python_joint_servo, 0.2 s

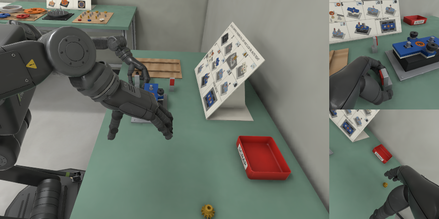R joints 12 118 13 120 101 -60 38, 419 -347 225, 0 0 -100, 100 0 0, 96, tips 15 -12 123, 21 106 124, 4 106 125, -13 107 122, -28 104 102. L joints 47 58 -41 111 80 -53 34, 487 170 20, -14 -56 -82, -97 26 -1, 36, tips 15 -22 125, 24 -72 126, 6 -72 125, -10 -40 66, -21 -39 59. Torso joints 213. Base. Camera 378 -688 557, 22 76 -62, 97 -24 4
right.servo_j([0.207, 2.054, 0.233, 2.101, 1.763, -1.051, 0.672])
right.gripper.move(0.096)
right.move_thumb(0.015, -0.012, 0.123)
right.move_index(0.021, 0.106, 0.124)
right.move_middle(0.004, 0.106, 0.125)
right.move_ring(-0.013, 0.107, 0.122)
right.move_little(-0.028, 0.104, 0.102)
left.servo_j([0.817, 1.010, -0.709, 1.934, 1.401, -0.927, 0.588])
left.gripper.move(0.036)
left.move_thumb(0.015, -0.022, 0.125)
left.move_index(0.024, -0.072, 0.126)
left.move_middle(0.006, -0.072, 0.125)
left.move_ring(-0.010, -0.040, 0.066)
left.move_little(-0.021, -0.039, 0.059)
torso.move(0.213)
base.move(0.000, 0.000, 0.000)

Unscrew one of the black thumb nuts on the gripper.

left.servo_j([0.835, 1.012, -0.704, 1.938, 1.409, -0.945, 0.597])
left.move_thumb(0.015, -0.021, 0.125)
left.move_ring(-0.010, -0.041, 0.066)
